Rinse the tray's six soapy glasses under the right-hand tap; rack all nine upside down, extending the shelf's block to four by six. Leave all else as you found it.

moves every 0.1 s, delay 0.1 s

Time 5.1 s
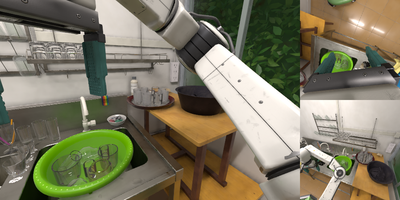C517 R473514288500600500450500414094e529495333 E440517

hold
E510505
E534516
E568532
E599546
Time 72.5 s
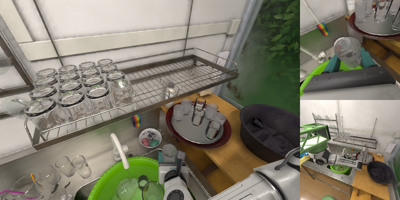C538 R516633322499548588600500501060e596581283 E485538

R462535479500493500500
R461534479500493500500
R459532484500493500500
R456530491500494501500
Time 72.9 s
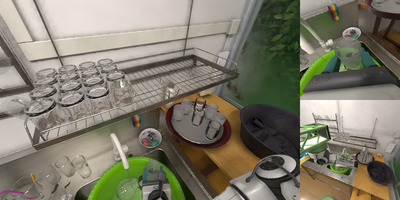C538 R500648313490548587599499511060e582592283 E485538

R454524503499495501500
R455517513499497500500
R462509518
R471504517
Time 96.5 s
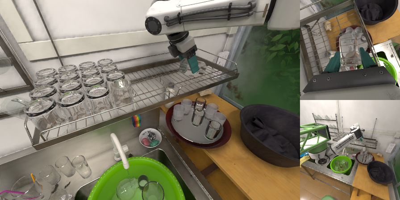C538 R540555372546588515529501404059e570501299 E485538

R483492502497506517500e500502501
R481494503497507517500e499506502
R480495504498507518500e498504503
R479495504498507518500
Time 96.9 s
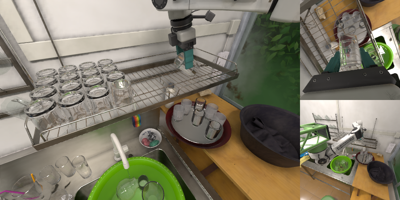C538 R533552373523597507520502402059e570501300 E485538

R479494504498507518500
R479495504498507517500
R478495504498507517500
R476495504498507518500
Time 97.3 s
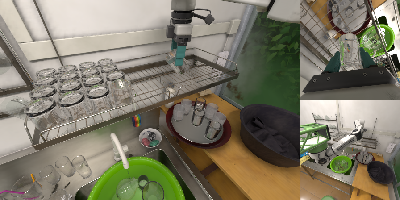C538 R524550375498600503508503400059e570504301 E485538

R472497504499508518500
R469499504500508518500e505508502
R463501504500508517500e503508501
R459502504501509517500e503510502
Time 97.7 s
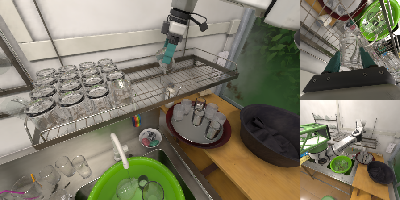C538 R512549377472596503497502400059e571508302 E485538

R454505503502509517500e503515504
R452507503503509517500e503516504
R448507503503509517500e499515504
R448508503503509516500e496514504
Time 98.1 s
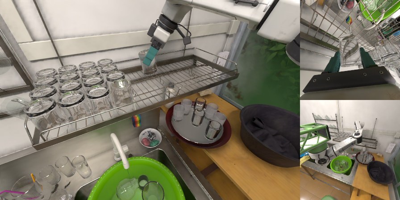C538 R493551378451586510483502401059e572513303 E485538

R456507502502508514500
R466505502502507511500
R481503501502504506500
R493501500501501502500
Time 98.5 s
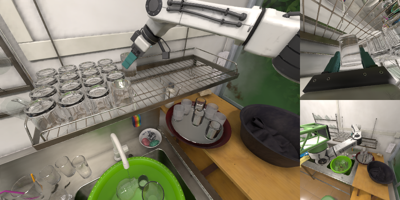C538 R475554380436575519471500404059e570519305 E485538

hold
hold
hold
hold
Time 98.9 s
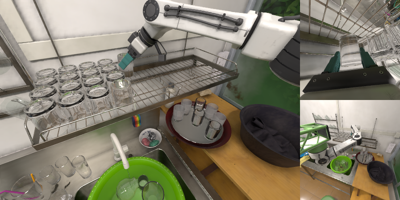C538 R473555380435573520470500405059e569520305 E485538

R496503500
R492506500
R492507499
R495505500500500500510
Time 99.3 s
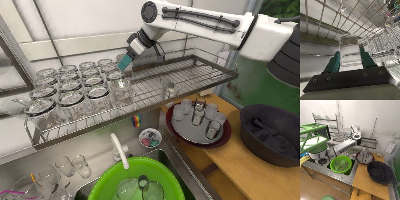C538 R471556380435573520470500404059e568520305 E485538

R497502500500500500507
hold
hold
hold
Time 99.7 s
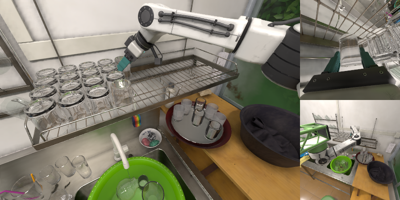C538 R470558380435573520470500404063e567521306 E485538

R501500501
hold
hold
hold
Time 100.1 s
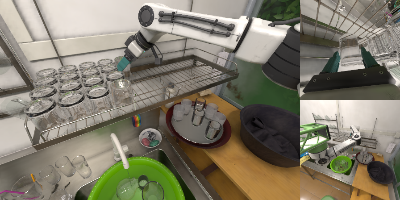C538 R470557380435573520470500404066e567521306 E485538

R508488497
R516477494500500500510e515485495
R525473488500499499500e524482492
R529479482500496497500e527485491
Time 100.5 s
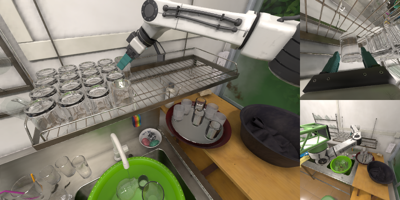C538 R473553379435573520470500405066e570518305 E485538

R535487474500493494500e532485488
R540494466500490492500e537487485
R543499461499489491500e538489483
R544500460499489490500e536490482
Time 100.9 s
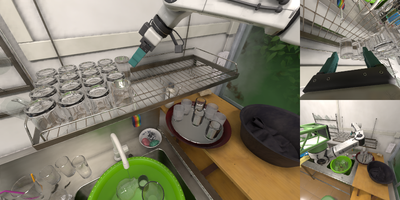C538 R487547368439578515479502402076e584512300 E485538

R544500460500489490500e534491481
R544501461500488490500e533491479
R545501461499488490500e531490478
R544500461499489490500e529490477
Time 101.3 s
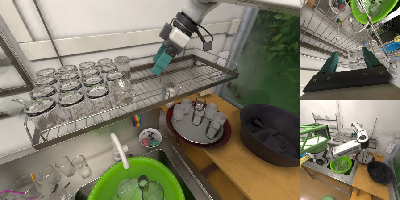C538 R506547352449586506495505400076e599508291 E485538

R544500461499489490500e528491476
R545502462500488489500e526492475
R545506464501487488500e524492475
R545511468501487487500e522494476
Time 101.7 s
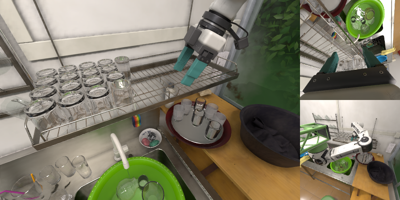C538 R525547336462592499512504401076e611504281 E485538

R542516474503488486500
R538521481504488485500e516506486
R533526488506489485500e513515493
R529529495507489485500e509513496
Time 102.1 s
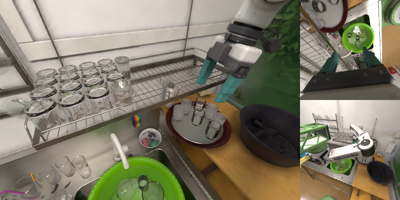C538 R542554325481598498530504405076e620504272 E485538

R525532500508490485500
R521533504508491485500
R519534506509491485500
R519534507509491486500
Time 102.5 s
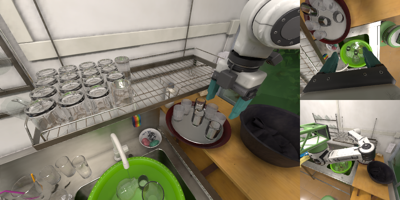C538 R553567324502600508545506411076e623508271 E485538

R519535507509491486500e500507503
R519535507509491486500
R519534507509491485500
R519533508510491485500
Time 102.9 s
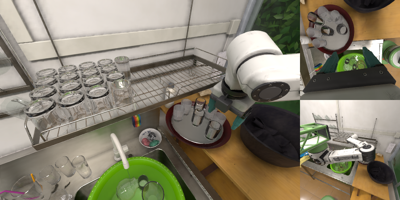C538 R561582327521595522558507418076e623512272 E485538

R518533508510490486500
R516532507510490487500
R514531508510490487500
R511530508511489488500
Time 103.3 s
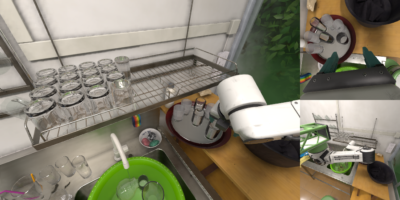C538 R569596331535585539569504428076e623519275 E485538

R508529509511488489500
R505528508512488490500
R502526508512488491500
R499525508512487492500
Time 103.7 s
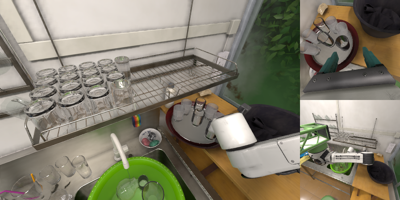C538 R573609334540571557581502441076e622529278 E485538

R497524509512487493500e505546492
R496523508512487494500e508551486
R497519505510489494500e508541485
R497515504508491495500e506530487
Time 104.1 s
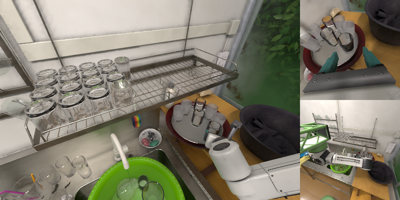C538 R572620338535556575590501457076e623546276 E485538

R498508503505494498500e503518491
hold
R500499500500500500500
hold
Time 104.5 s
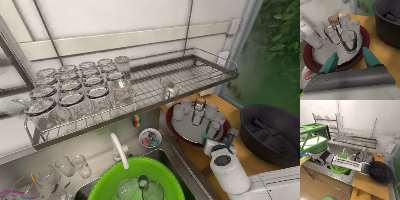C538 R571624339530548582594500466076e624554272 E485538

hold
hold
R504502511e502507495
R508504521e504514490
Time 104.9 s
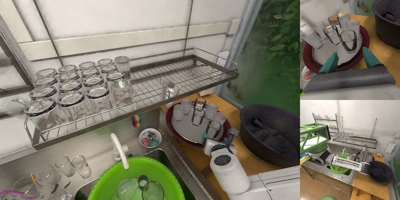C538 R571624339530549582594500465076e624554272 E485538

R510507526e503522487
R509509525e502526486
R508509521e500525487
R506508516e498515494
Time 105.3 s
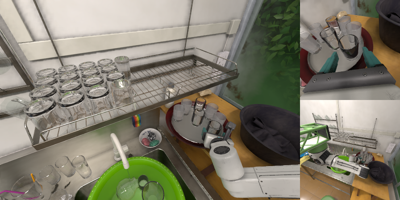C538 R575627349530549582594500465076e625562268 E485538

R505507513
R504507512
R503504507
hold
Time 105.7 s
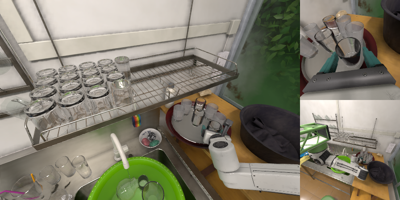C538 R577630355530549582594500465076e624566267 E485538

hold
R500500500500500500460
R500500500500500500460
R500500500500500500460
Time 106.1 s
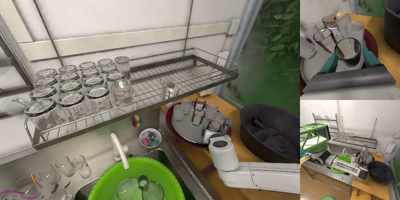C538 R577631355530549582594500465076e624566267 E485538

hold
hold
R500499499500500500460
R500499499500500500460
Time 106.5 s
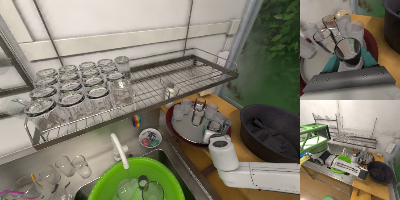C538 R577631355530549582594500465061e624566267 E485538

R500499500500500500490
R500499500500500500490
R500499500500500500490
hold
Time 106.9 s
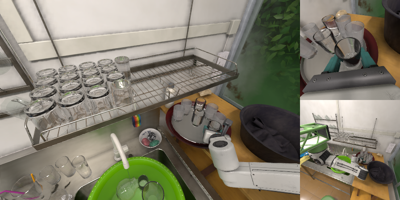C538 R577631355530549582594500465060e624566267 E485538

hold
hold
hold
hold
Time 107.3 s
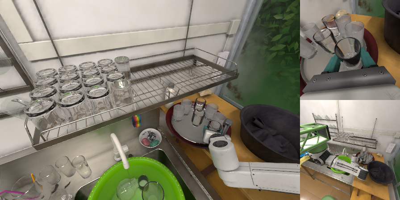C538 R577631355530549582594500465060e624566267 E485538

R498485495
R495471489
R490469474499501501500
R485476462497502502500
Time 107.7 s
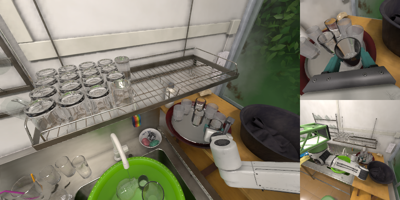C538 R576625353530549582594500465060e626563266 E485538

R484481464492505505500
R486483474487507508500
R488484484485508509500
R490483489485508509500
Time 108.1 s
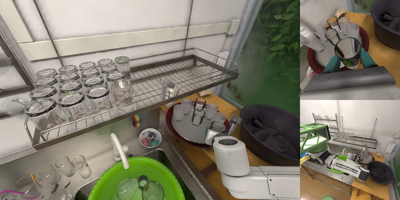C538 R570616340531560574591503460060e628561265 E485538

R491483491485508509500
R491483492485509509500
R491483492485509510500
R490483491484508510500
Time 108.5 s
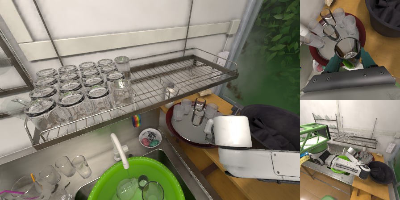C538 R566609336530578555585504448060e626558268 E485538

R491482491485508510500e496486510
R491480492485508510500e497473512
R490476492486508511500e499473509
R489473492486507512500e499472507
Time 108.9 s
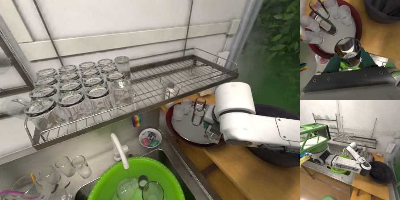C538 R562602332522592533578504437060e625551272 E485538

R489469492487507513500e502469503
R489466493488507514500e503476500
R489462493489507515500e502484499
R490460494489507516500e502489498
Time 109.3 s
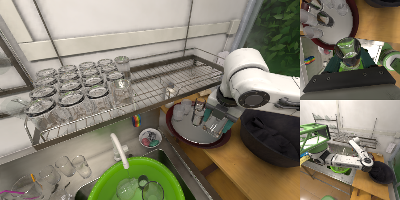C538 R558589329507599513570505429060e625540274 E485538

R490457495490507517500e503490497
R490455496491507517500e503489498
R489455496492506517500e502491499
R489454498492506517500e500491500
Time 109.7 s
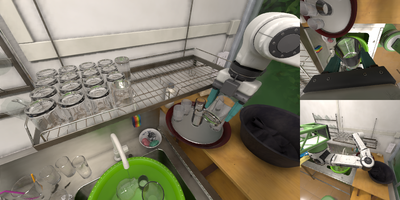C538 R553571327483599500561510421060e626536273 E485538

R489455505492507517500e496492505
R488457516493507516500e492492509
R489465532495507514500e485492517
R490476546497506510500e478493523
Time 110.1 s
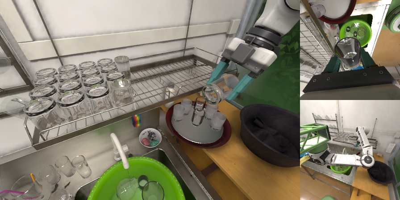C538 R548552329460591492550514414060e625531274 E485538

R491489555500505506500e471495529
R493497557502504503500e469495528
R495504557502504501500e466494528
R496509557502503500500e463493527
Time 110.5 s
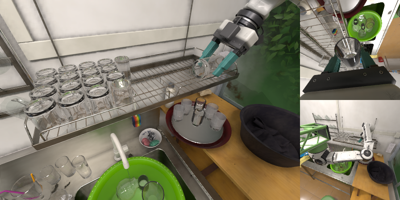C538 R545546350449586493542517411060e613529286 E485538

R496522549500503499500
R497532538499502499500
R498534524498501498500
R500529512498501498500
